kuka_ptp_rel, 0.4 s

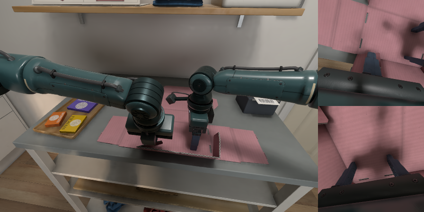R joints 99 20 -103 89 99 -80 -22, 478 -55 835, 0 -1 -100, 100 -1 0, 80. L joints 104 30 -100 122 76 -82 93, 416 70 873, 37 1 -93, -1 -100 -1, 0. Torso joints 272. Base. Head 8 36. Camera 114 12 1216, 80 11 -59, 14 -99 0

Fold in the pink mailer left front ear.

R: GRIP(79.8)
L: PTP_REL {A1 -0.58, A2 -1.16, A3 -0.12, A4 1.89, A5 -0.89, A6 -0.58, A7 3.11}
